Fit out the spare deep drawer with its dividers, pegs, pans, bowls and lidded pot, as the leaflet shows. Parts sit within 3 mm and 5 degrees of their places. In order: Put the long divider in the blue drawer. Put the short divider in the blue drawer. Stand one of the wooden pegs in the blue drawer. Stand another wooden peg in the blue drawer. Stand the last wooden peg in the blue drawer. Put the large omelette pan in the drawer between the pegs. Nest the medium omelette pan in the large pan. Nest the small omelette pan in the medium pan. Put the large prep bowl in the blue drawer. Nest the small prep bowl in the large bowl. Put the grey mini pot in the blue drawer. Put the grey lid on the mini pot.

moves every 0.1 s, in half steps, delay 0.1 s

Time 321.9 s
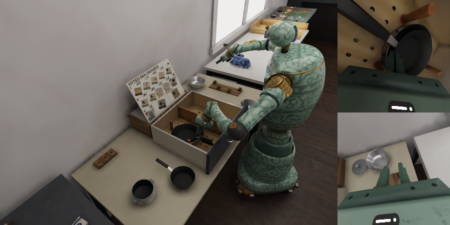C539 R589707667445568547565500576025e690672659 L527748493456589486412460528007e570684432

hold
hold
L508490500
L516470501
L513444496
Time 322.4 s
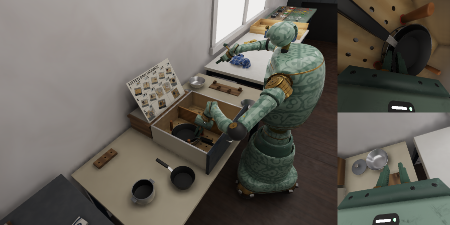C539 R589707667445568547565500576025e690672659 L527747493456589486412460528012e570684432

L498422489498502498500
L476416477496508491500
L452420461493514484500
L439428448493516482513
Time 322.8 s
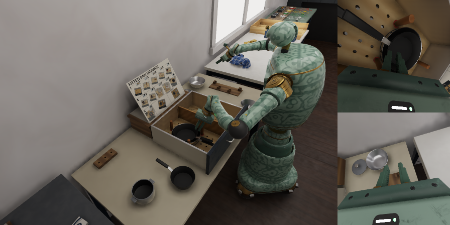C539 R589707667444568547565500576025e690672659 L525731490459590486412465532013e569674428

L433432443493516480500
L432438440492518480500
L430444438490520480500
L430458430488520479500
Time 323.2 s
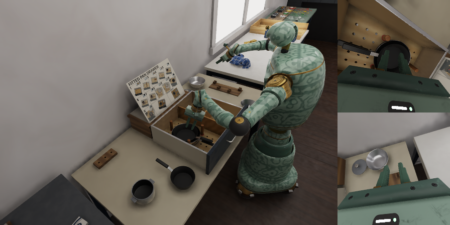C539 R589707667444568547565500576025e690672659 L511717478470594486413480545026e568668427

L429478422486522479500
L438494417484524479500
L453506414482526478500
L465522414480526478500
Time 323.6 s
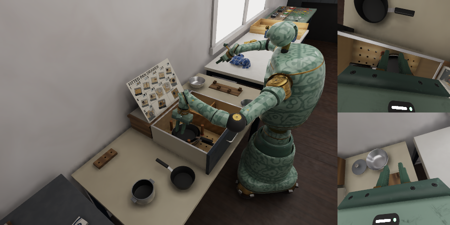C539 R589707667445568547565500576025e690672659 L498713464482597481419497559026e565667431

L475548418479524480500
L480570421477524481500
L481580425477524481500
L486574436481520484500
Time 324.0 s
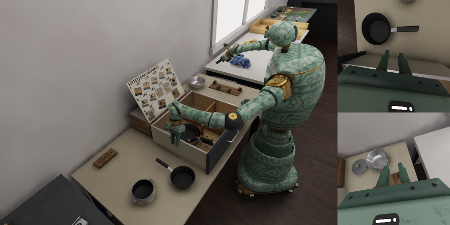C539 R589707667445568547565500576025e690672659 L491722446493595470432518571026e562670436

L490558453485516491500
L495536471491510496500
L498516487494504499500
hold
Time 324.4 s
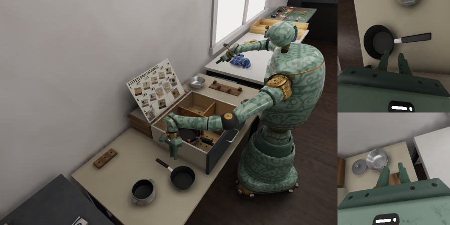C539 R589707667445568547565500576025e690672659 L489735435498592461443531576026e560675442

hold
hold
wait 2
L500500500
hold
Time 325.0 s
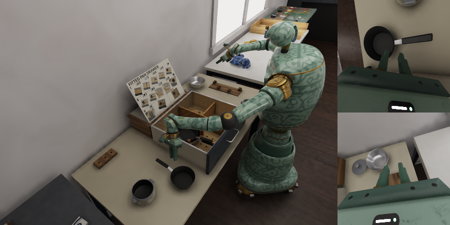C539 R589707667445568547565500576025e690672659 L489735435497591460443532576026e560675442

hold
hold
L501514496
L504532491
L505542485500502500500
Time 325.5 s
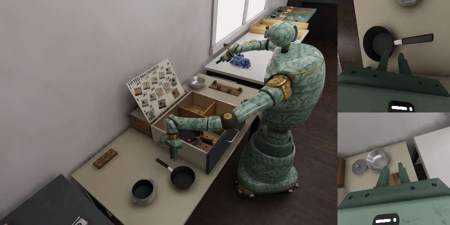C539 R589707667445568547565500576025e690672659 L489738435497591460443532576026e560676443

L505546483
L505546483502502500500
L505546485
L505540487
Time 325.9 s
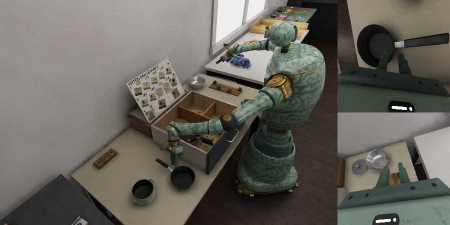C539 R589707667445568547565500576025e690672659 L490749431497592460444531577026e561680445

L504534489
L503518493
hold
L500498500
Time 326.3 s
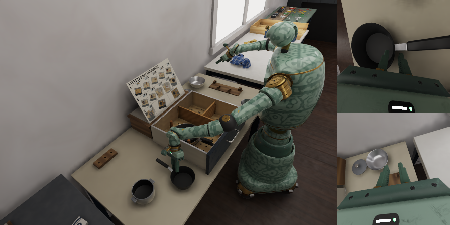C539 R589707667445568547565500576025e690672659 L490753430497592460444531577026e561682446

hold
hold
L500500500500500500474
hold
hold
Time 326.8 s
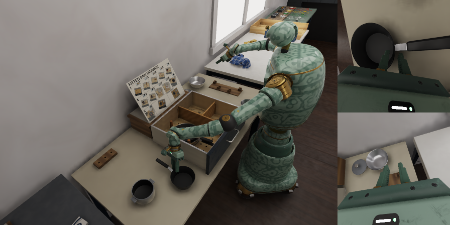C539 R589707667445568547565500576025e690672659 L490753429497592460444531577009e561682447

hold
L502496500
L502488500
L500478498
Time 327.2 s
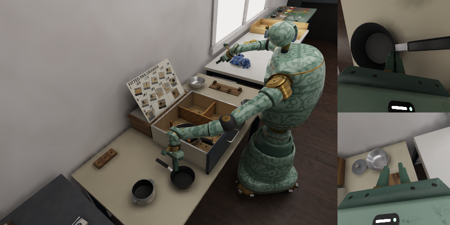C539 R589707666445568547565500576025e690672659 L490753430497592461444531577003e561682446

L500472498
L500474500
L502484500
L502492500
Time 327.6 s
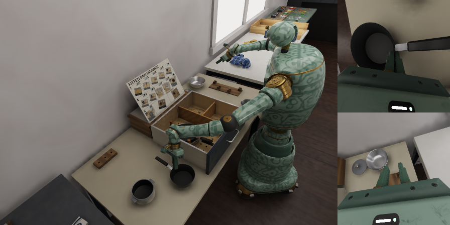C539 R589707667445568547565500576025e690672659 L490748430497592461444531577003e562680443

hold
hold
L502472500498492500500
L502444500498482500500
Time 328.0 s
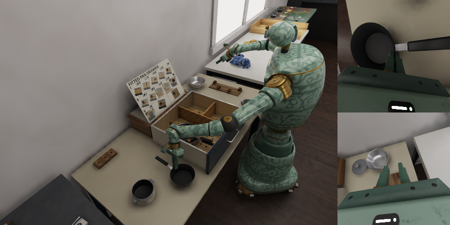C539 R589707666445568547565500576025e690672659 L490747430498592460442531576003e562680443

L504418501500474500500e488462498
L506402503500466500500e486454501
L507400505500462500500
L509408508500462498500
